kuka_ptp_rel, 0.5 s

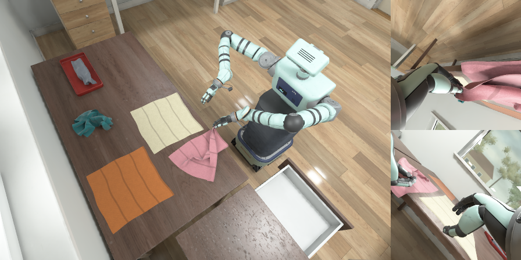R joints 59 93 -49 132 33 -53 97, 570 -263 887, 49 9 -87, 85 15 50, 40, tips 13 13 104, 18 65 105, 4 66 105. L joints 125 25 -113 97 38 -54 12, 618 -99 850, 99 0 -14, 9 77 64, 0, tips 12 -37 105, 17 -44 106, 4 -39 106. Torso joints 123. Base. Camera 1138 345 1965, -32 -38 -87, -82 57 5

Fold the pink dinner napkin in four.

R: PTP_REL {A1 -5.42, A2 -3.63, A3 1.33, A4 2.58, A5 -10.49, A6 -5.97, A7 8.09}
R: GRIP(39.5)
L: PTP_REL {A1 0.40, A2 3.56, A3 1.11, A4 3.05, A5 -1.39, A6 0.22, A7 0.94}
L: GRIP(0.1)
